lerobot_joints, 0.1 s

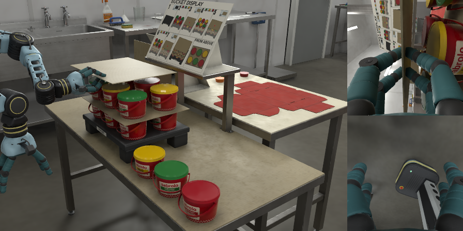R joints 61 94 -85 125 -103 69 8, 330 -379 139, -1 0 -100, -90 -44 0, 112, tips 19 -66 131, 19 66 131, -19 66 131, -19 -66 131. L joints 74 5 -109 80 -15 -100 112, 618 29 296, 95 31 9, 9 3 -100, 0, tips 19 5 130, 19 -6 130, -19 -6 131, -19 6 130. Torso joints 711. Base. Camera 444 -1359 675, 30 88 -37, 95 -32 -1
{"right_j1.pos": 60.6, "right_j2.pos": 93.7, "right_j3.pos": -85.4, "right_j4.pos": 125.2, "right_j5.pos": -103.3, "right_j6.pos": 69.1, "right_j7.pos": 8.1, "right_grip.pos": 100, "right_thumb_x.pos": 18.5, "right_thumb_y.pos": -65.8, "right_thumb_z.pos": 131.4, "right_index_x.pos": 18.6, "right_index_y.pos": 66.0, "right_index_z.pos": 130.9, "right_middle_x.pos": -18.6, "right_middle_y.pos": 65.8, "right_middle_z.pos": 131.2, "right_ring_x.pos": -18.6, "right_ring_y.pos": -65.8, "right_ring_z.pos": 131.0, "left_j1.pos": 74.1, "left_j2.pos": 4.8, "left_j3.pos": -108.7, "left_j4.pos": 79.9, "left_j5.pos": -15.2, "left_j6.pos": -99.8, "left_j7.pos": 111.5, "left_grip.pos": 0, "left_thumb_x.pos": 18.9, "left_thumb_y.pos": 5.0, "left_thumb_z.pos": 130.0, "left_index_x.pos": 18.6, "left_index_y.pos": -6.2, "left_index_z.pos": 130.2, "left_middle_x.pos": -18.6, "left_middle_y.pos": -5.7, "left_middle_z.pos": 130.6, "left_ring_x.pos": -18.6, "left_ring_y.pos": 5.6, "left_ring_z.pos": 129.8, "t1.pos": 711.1, "forward.pos": 0.0, "left.pos": 0.0, "turn_left.pos": 0.0}

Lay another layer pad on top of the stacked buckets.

{"right_j1.pos": 60.6, "right_j2.pos": 93.7, "right_j3.pos": -85.5, "right_j4.pos": 125.2, "right_j5.pos": -103.4, "right_j6.pos": 68.9, "right_j7.pos": 8.2, "right_grip.pos": 100, "right_thumb_x.pos": 18.4, "right_thumb_y.pos": -65.8, "right_thumb_z.pos": 131.4, "right_index_x.pos": 18.6, "right_index_y.pos": 65.9, "right_index_z.pos": 131.6, "right_middle_x.pos": -18.6, "right_middle_y.pos": 65.0, "right_middle_z.pos": 131.8, "right_ring_x.pos": -18.6, "right_ring_y.pos": -65.5, "right_ring_z.pos": 131.7, "left_j1.pos": 69.8, "left_j2.pos": -10.2, "left_j3.pos": -109.7, "left_j4.pos": 57.2, "left_j5.pos": -16.8, "left_j6.pos": -93.8, "left_j7.pos": 113.3, "left_grip.pos": 0, "left_thumb_x.pos": 18.8, "left_thumb_y.pos": -24.5, "left_thumb_z.pos": 109.5, "left_index_x.pos": 18.6, "left_index_y.pos": 34.9, "left_index_z.pos": 90.7, "left_middle_x.pos": -18.6, "left_middle_y.pos": 36.6, "left_middle_z.pos": 90.4, "left_ring_x.pos": -18.6, "left_ring_y.pos": -34.4, "left_ring_z.pos": 92.7, "t1.pos": 712.0, "forward.pos": 0.1, "left.pos": 0.0, "turn_left.pos": 0.0}
